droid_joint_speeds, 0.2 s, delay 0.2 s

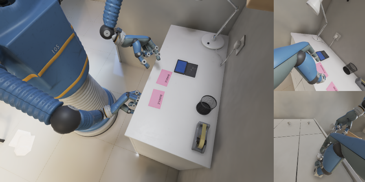R joints 78 6 20 94 -51 88 -74, 632 10 78, 90 22 -36, 0 85 53, 31, tips 31 37 181, 29 117 182, 11 71 110, -19 66 98. L joints 121 21 29 137 29 80 43, 637 207 338, 71 -41 -58, -40 -90 14, 47, tips 27 -25 198, 26 -125 200, 11 -70 120, -18 -64 106. Torso joints 260. Camera 812 -386 1057, -23 44 -87, 93 37 -6

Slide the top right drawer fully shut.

[0.03, 0.07, -0.04, 0.41, -0.07, 0.24, -0.27, 0.67, 0.009, -0.007, 0.032, 0.007, -0.004, 0.011, 0.000, -0.003, 0.005, 0.000, 0.000, 0.000, 0.00, 0.00, 0.00, 0.01, 0.00, 0.01, 0.00, 0.69, 0.000, 0.000, 0.000, 0.000, 0.000, 0.000, 0.000, 0.000, 0.000, 0.000, 0.000, 0.000, 0.001]
